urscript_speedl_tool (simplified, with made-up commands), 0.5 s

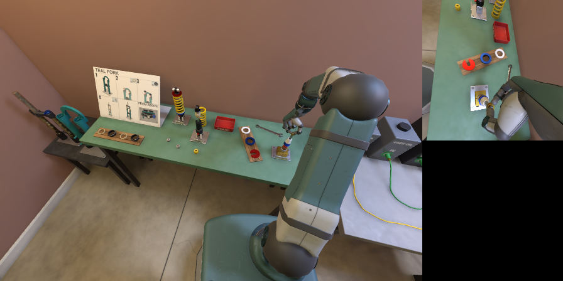R 393 626 503, 31 80 -51, -41 60 69, 3, tips 19 34 106, 18 59 106, 7 44 63. Base. Camera 798, 0 80 60, 100 0 0

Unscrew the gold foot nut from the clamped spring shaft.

speedl(in_tool([-0.006, 0.008, -0.006, 0.00, -1.27, -1.69]), a=5)
rq_move(255)
set_thumb([0.000, 0.000, 0.000])
set_index([0.000, 0.000, 0.000])
set_middle([0.000, 0.000, 0.000])
set_base([0.000, 0.000, 0.000])
